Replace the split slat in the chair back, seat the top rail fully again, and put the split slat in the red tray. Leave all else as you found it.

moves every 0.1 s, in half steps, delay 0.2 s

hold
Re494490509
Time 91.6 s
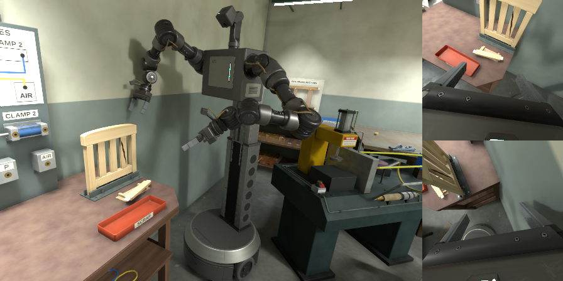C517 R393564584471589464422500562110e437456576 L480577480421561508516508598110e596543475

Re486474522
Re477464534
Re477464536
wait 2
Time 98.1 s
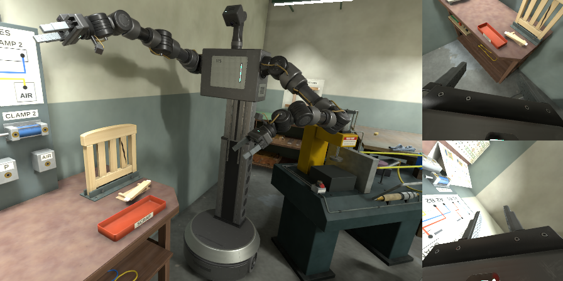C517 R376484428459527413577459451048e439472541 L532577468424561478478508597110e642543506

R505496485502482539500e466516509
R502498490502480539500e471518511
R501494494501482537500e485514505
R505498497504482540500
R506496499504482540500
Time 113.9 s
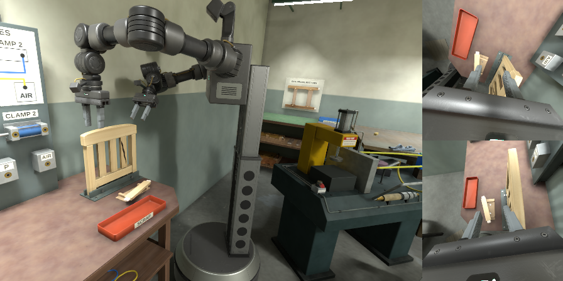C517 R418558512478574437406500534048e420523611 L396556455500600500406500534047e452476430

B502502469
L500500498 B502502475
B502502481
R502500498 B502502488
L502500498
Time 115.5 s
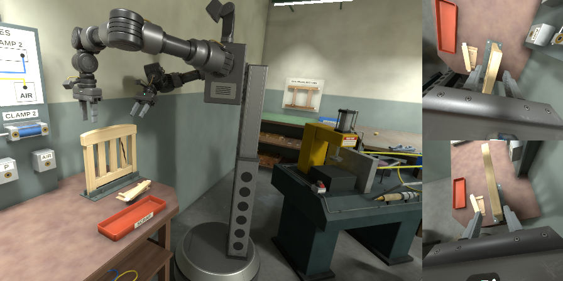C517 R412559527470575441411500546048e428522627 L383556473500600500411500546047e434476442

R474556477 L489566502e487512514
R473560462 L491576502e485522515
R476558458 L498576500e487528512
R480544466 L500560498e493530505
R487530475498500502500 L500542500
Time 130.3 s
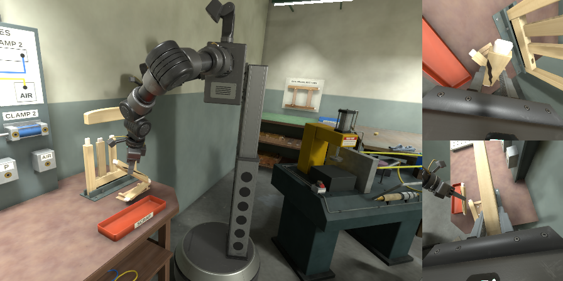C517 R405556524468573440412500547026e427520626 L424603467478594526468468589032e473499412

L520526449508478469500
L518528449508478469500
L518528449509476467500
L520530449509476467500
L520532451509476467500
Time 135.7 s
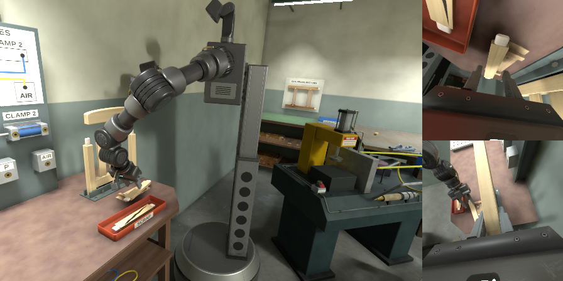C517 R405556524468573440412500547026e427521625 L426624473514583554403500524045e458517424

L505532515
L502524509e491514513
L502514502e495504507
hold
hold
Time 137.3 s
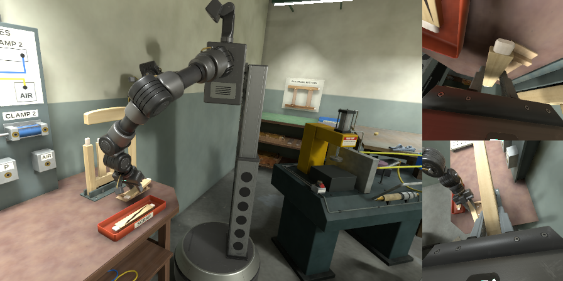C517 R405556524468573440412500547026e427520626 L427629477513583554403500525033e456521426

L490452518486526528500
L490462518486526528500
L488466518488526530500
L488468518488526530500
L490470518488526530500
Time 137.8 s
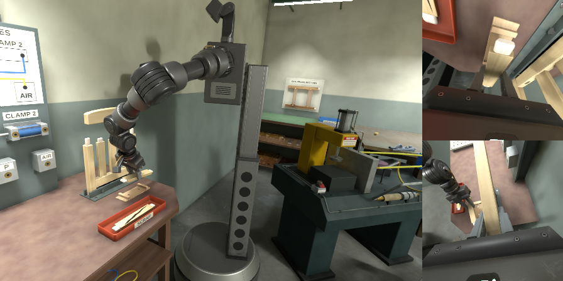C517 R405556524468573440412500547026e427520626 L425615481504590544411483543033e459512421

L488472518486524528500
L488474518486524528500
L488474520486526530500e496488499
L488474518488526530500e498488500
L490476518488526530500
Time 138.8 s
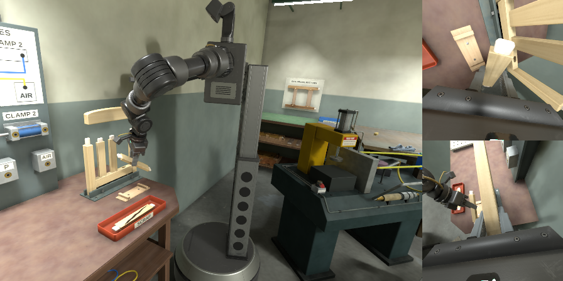C517 R405556524468573440412500547026e427520626 L419603489473592528453462580033e460507420

L488478520488526530500
L490478520488526530500
L490478520486526530500
L490478520488524530500
L488478520488524530500
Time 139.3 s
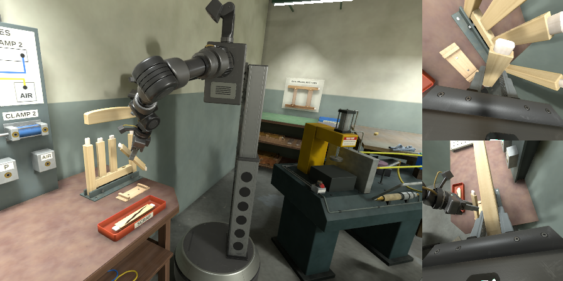C517 R405556524468573440412500547026e427520626 L416597494456586526483463591033e461509419

L490476520488526530500
L490476520486526530500
L489476522486526530500
L487478524486526530500
L483480525488526530500
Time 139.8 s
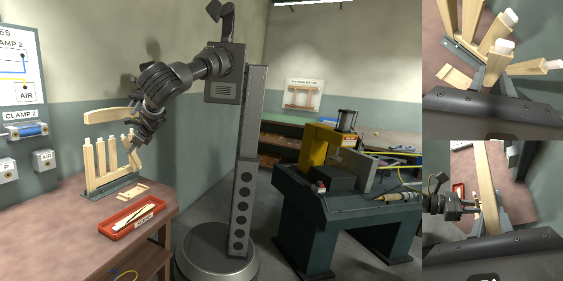C517 R405556524468573440412500547026e427520626 L413592499441576528511473596033e465513418

L477482526488526530500
L470486529488524530500
L463492531489522526500e482526519
L459498531489520522500e475522522
L460500525493514517500e476514518
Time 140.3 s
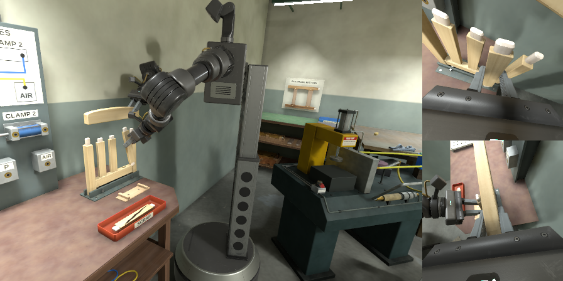C517 R405556524468573440412500547026e427520626 L408587505431563534536489593033e467520420

L473502515496508511500
L488502508
L498500502
hold
hold
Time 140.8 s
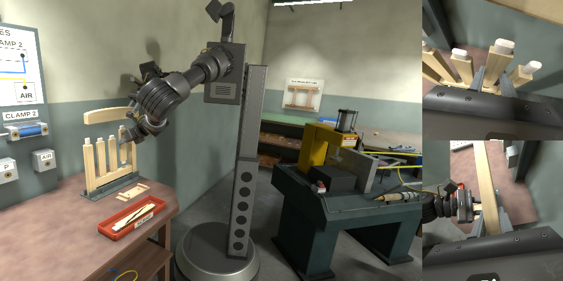C517 R405556524468573440412500547026e427520626 L400588510427556539546500589033e463524424

hold
L500512502
L502526502498502500500
L502532502
L502526500
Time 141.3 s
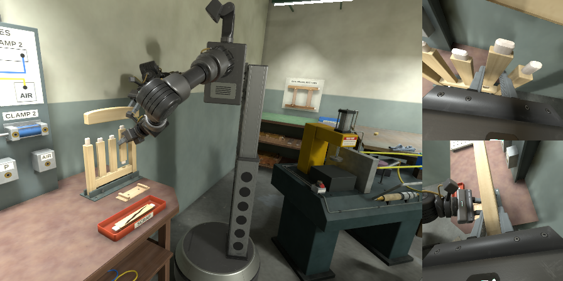C517 R405556524468573440412500547026e427520626 L400588511427556539546500589033e463524424

L500522500
L502518500
L502516500
L500514500
hold
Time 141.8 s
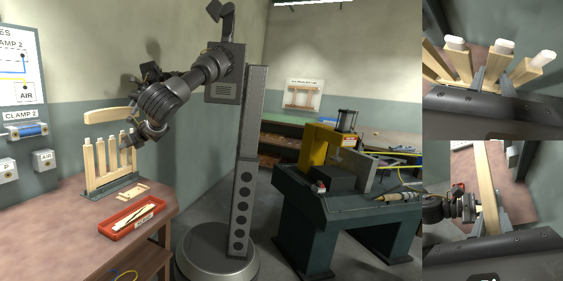C517 R405556524468573440411500547026e427520625 L400594511427556539547500588033e463527425

hold
hold
L500526500
L500540500
L500544500
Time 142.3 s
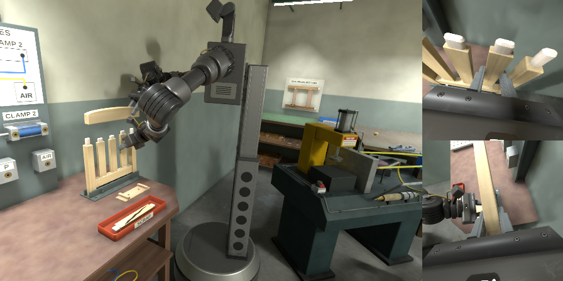C517 R405556524468573440412500547026e427521626 L401594511427556539547500588033e463528425

L498540502
hold
L500532500
L500522500497500493500
L500512500
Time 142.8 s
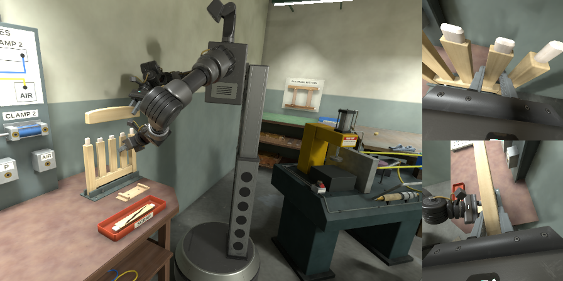C517 R406555524468573440411500547026e427521626 L400597511425554539547500588033e463530427

L502504500
L502496500
hold
L504500499
hold
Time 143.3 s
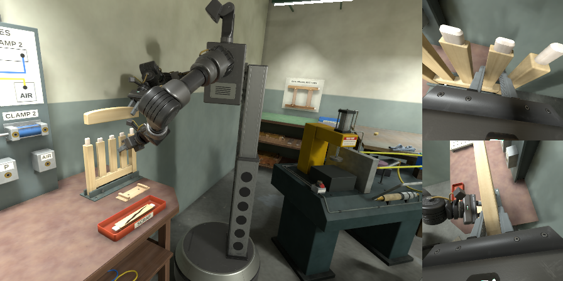C517 R405556524468573440412500547026e427521626 L400597511427556539547500588033e463530426

hold
hold
L506500499
L509500498
hold
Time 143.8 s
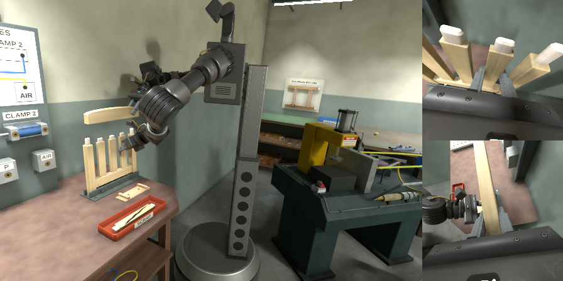C517 R405556524468573440412500547026e427520625 L400597511426555539547500588033e463530426

L509500498
hold
hold
L506500499
L504500499
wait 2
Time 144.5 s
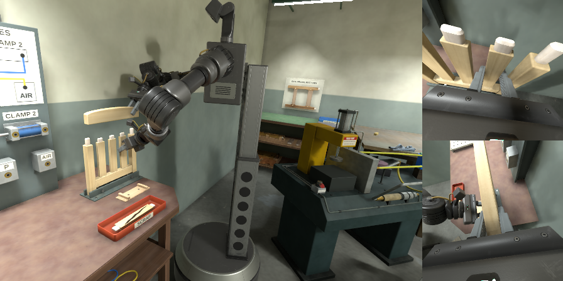C517 R405556524468573440412500547026e427520626 L400597511426555539547500588033e463530426

hold
L504500499500500500500
L502498498500500502500
hold
L500498500500500500500
hold
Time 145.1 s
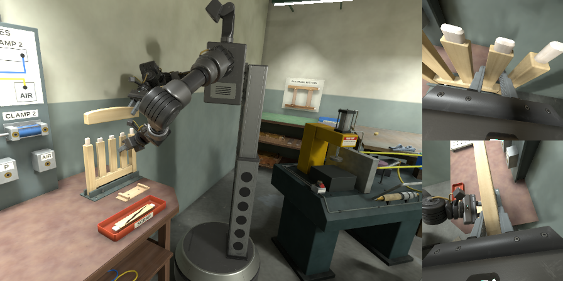C517 R405556524468573440412500547026e427520625 L400597511426554539547500588033e464530426

hold
L500498500500500500515
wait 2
L502500500
L506500499
L520494492
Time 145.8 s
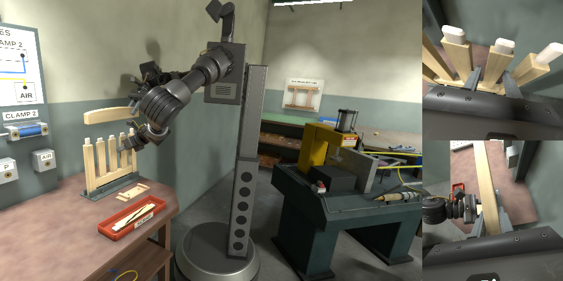C517 R405556524468573440412500547026e427520625 L400596511426554539547500588048e463530426

L534484480500498500500
L539474459501490494500
L529468438505480487500e528448463
L508468428508474481500
L487472430509470477500
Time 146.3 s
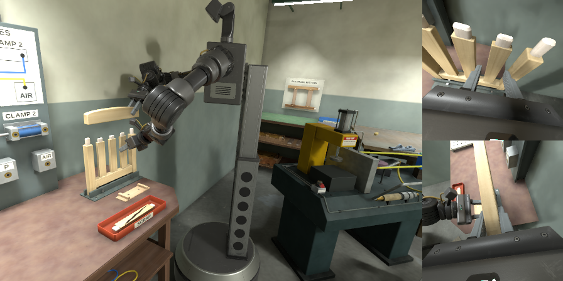C517 R405556524468573440412500547026e427520626 L405594507426555538545499589048e468528423

L476476434507468475500
L474476434507468475500
L477476432507468475500
L479476431507466475500
L479476431507466475500
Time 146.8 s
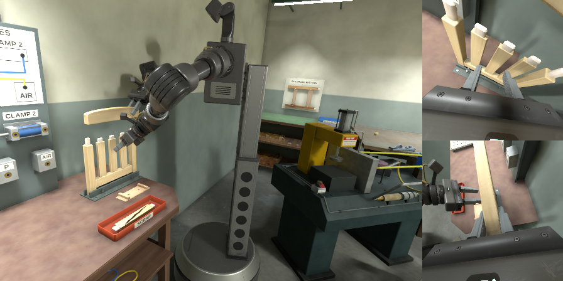C517 R405556524468573440412500547026e427520626 L403587490430567524520487597048e471512415

L479476431507466475500
L479476433507466475500
L479476433507466475500
L481476433507466473500
R500500498 L480476437507466473500
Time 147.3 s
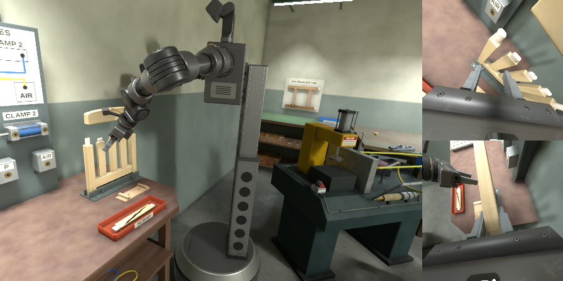C517 R405556524468573440412500547026e427520626 L398581473440579510489480597048e470501414

R500506492 L478478447507468475500
R499514485 L476478457507468475500e462478515
R498518479 L472480466507468475500e453476521
R498520479 L470480476507468475500
R500520478 L468480486507468475500
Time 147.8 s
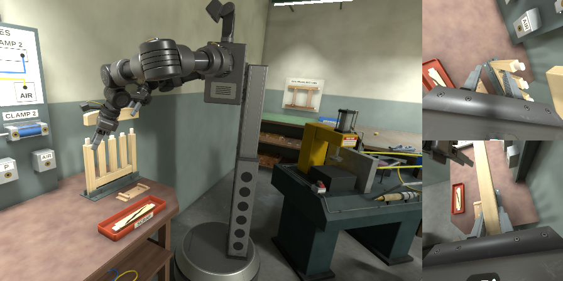C517 R405557523468573440411500547026e428521624 L392575458456590501458479588048e464496416

R500522480 L465480491507466475500
R500518482 L464482499507466475500
R499514485e503508496 L462482507507468477500e428472555
R500506492e504508489 L461482513507468477500e427462561
R500500498500500500500e504506493 L460480515507468477500e427460569
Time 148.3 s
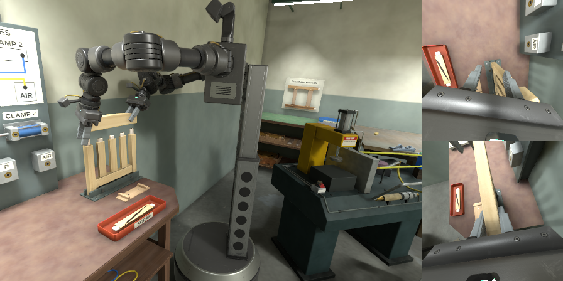C517 R404563517468573440412500547026e429524620 L384571454477597498431485571048e450491425

L466484516506472479500e435466569
L471486515503476482500e447476561
L480490510502484488500e462484548
L486492507502490492500e475486534
L495496503501494496500
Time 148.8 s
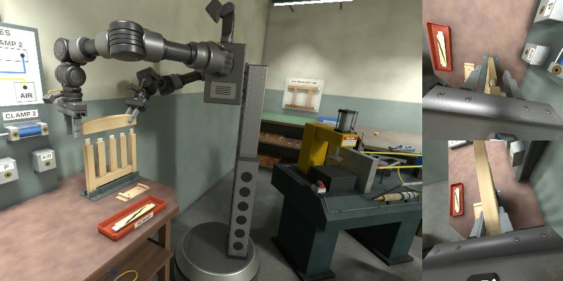C517 R404564516469574440412500547026e430525618 L375567457496600500414496551048e434483440

hold
L502500500500500500500
hold
hold
R500502500 L509502516e503496496
R500506500 L518504532e505488495
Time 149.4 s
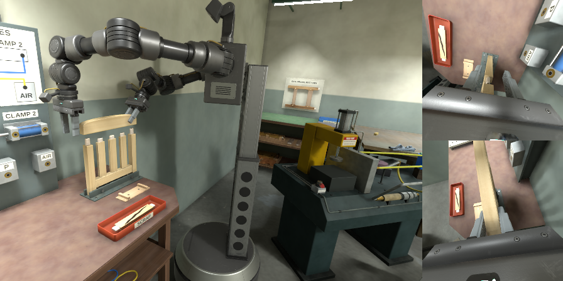C517 R404564516469574440412500547026e430525619 L373566458499600500412499547048e431482445

R500508500 L525508548e505482497
R500506500 L531510557e502486500
R500506500 L528508554e502492498
R500506500 L524506545e500498500
R500506500 L518506532
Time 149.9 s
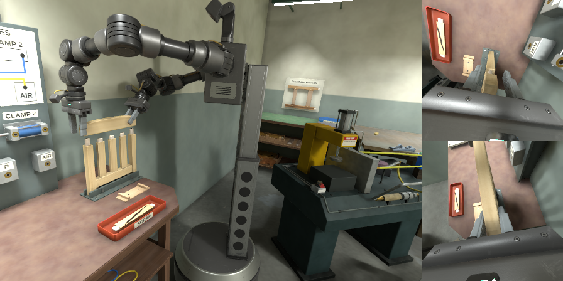C517 R404565516469574440412500547026e430526619 L377567466499600500412499547048e431479444

L513504525
L507502514
hold
hold
hold
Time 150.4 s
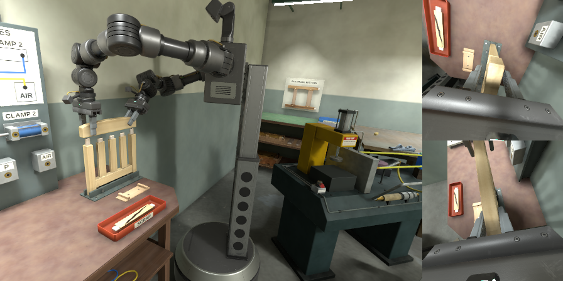C517 R404567516469574440412500547026e430527619 L381569474499600500412499547048e431479444

L502500500500500500460
L502500500500500500460
L502500500500500500460
L500498500500500500468
hold
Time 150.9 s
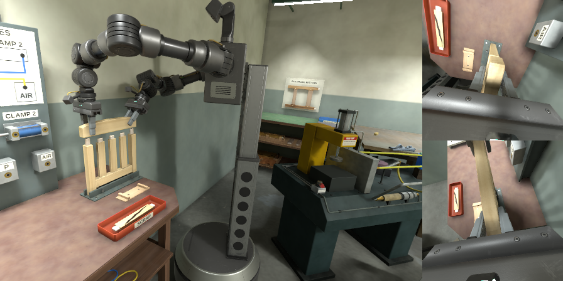C517 R404567516469574440411500547026e430527619 L382569474499600500412499547026e431479444

hold
hold
R502502500 L502502500
R502506500 L502506500
R502510500 L502512500
R500512502 L500514500
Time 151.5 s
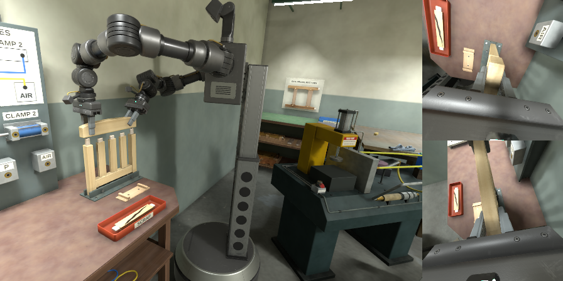C517 R404567516468574440411500547026e431527619 L382569474499600500412499547026e431479445

R500516502 L500518500
R500518500 L500518500
L498514498
R498512498 L498512498
hold
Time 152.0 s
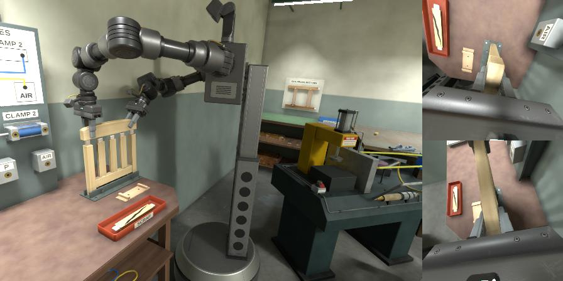C517 R404570516468573440411500546026e431529619 L382572474499600501412499547026e431481445

hold
hold
R498516498 L498516498
R498522498 L498522498
R500526498 L498526498
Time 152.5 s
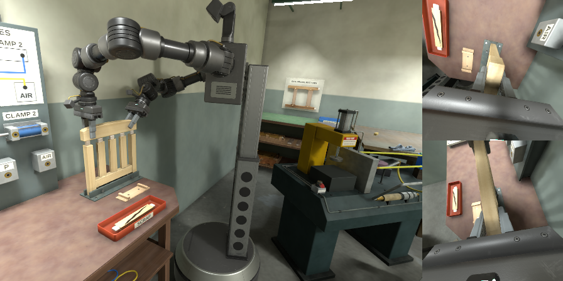C517 R404570516468573439411500546026e432529620 L382573474499600500412499547026e431482445

R498528498 L498528498
hold
hold
hold
hold
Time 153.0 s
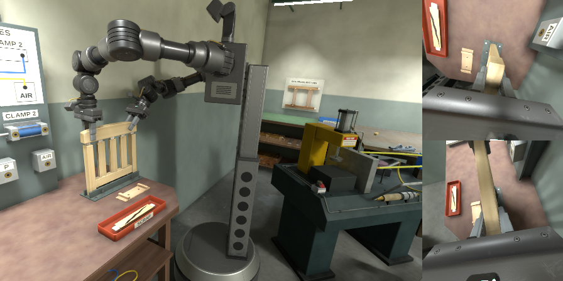C517 R404573516468573439411499547026e432531620 L382575474499600500412499547026e430483445

hold
R500522498 L498522498
R500530498 L498532498
R500534498 L498534498
R500530498 L498530498
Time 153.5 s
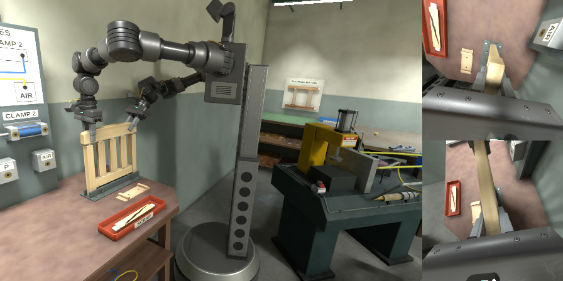C517 R404574516467572439411499547026e432531620 L382576474499600500412499547026e430484445

hold
L499520496
R498516498 L499516496
R498510498 L499510496
hold
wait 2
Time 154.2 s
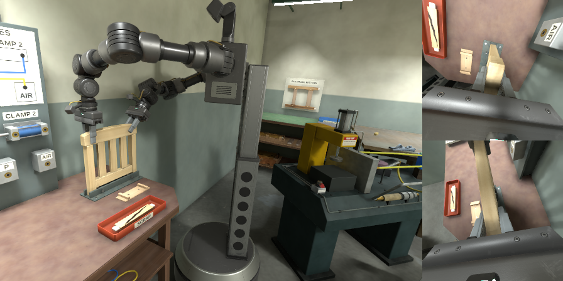C517 R404576516467572439412499547026e433533621 L382578474499600500412499547026e430485445

R498510498503500496529 L499508496502500500529
hold
hold
hold
hold
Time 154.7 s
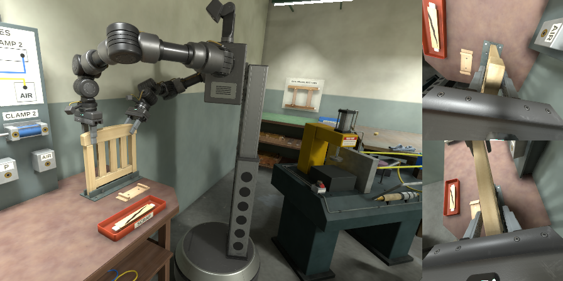C517 R404577516468573440412500547051e433533620 L382579474499600500412499547041e430485445

hold
R505492507 L501490504
R509482516 L500474502
R517464530 L500446498
R526446544 L503420495e511438496
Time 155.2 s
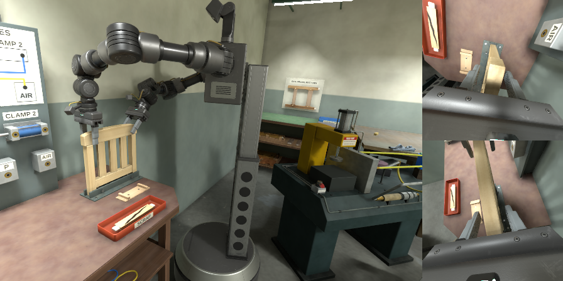C517 R404576516469573440412500547055e433532620 L382578474499600501412499547055e430485445

R542438543 L515416476e521434486
R568444528 L531436447e540450463
R583454504 L545466419
R591468481e485454464 L549486406
R587478474e480434457 L547498407
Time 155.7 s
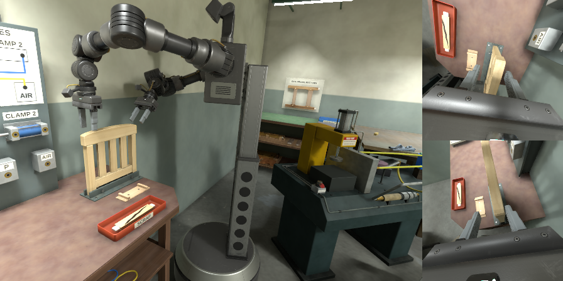C517 R415563525468573439412500547055e430528626 L385562467499600500412499547055e435474441

R576484478e480426457 L538498422
R555488489e487440463 L529498445
R538492495e491456474 L519496467
R521496498e495474485 L511498484
R509498498 L504500493
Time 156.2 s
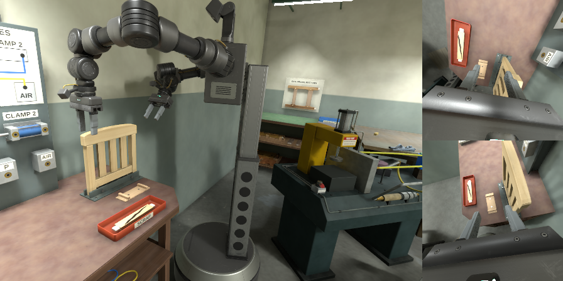C517 R432558520468573440412500547055e426515617 L395560448499600501412498547055e449473427

R502500498
hold
hold
L502498502
hold
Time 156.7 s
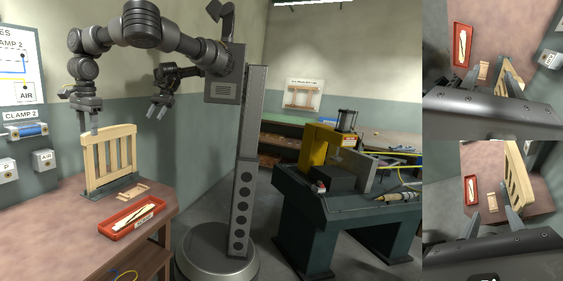C517 R434558519469574440412500547055e426511615 L395560446499600501412499547055e451474426

hold
hold
hold
hold
hold
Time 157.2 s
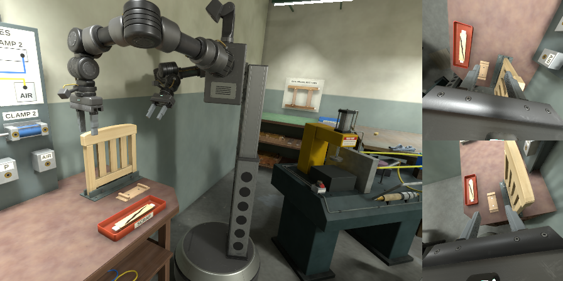C517 R434558519469573440412500547055e426511615 L396560447499600501412499547055e451474426

hold
hold
hold
hold
hold
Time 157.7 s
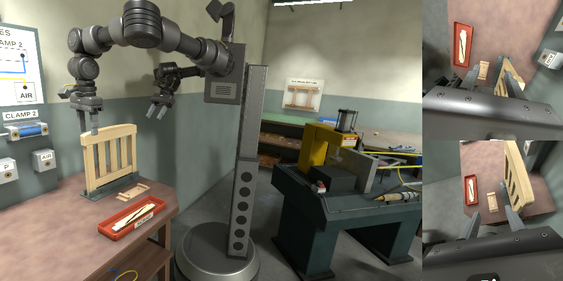C517 R434558520469573440412500547055e426511615 L396560447499600501412499547055e451474426

hold
hold
hold
hold
hold
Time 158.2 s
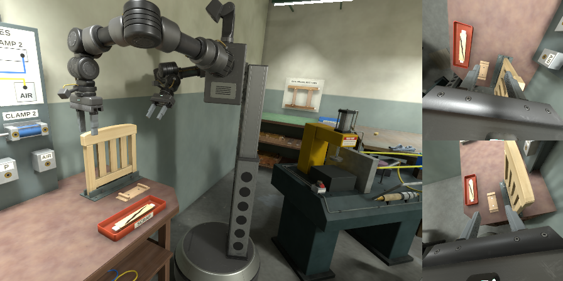C517 R434558520469573440412500547055e426511615 L396560447499600501412499547055e451474426

done
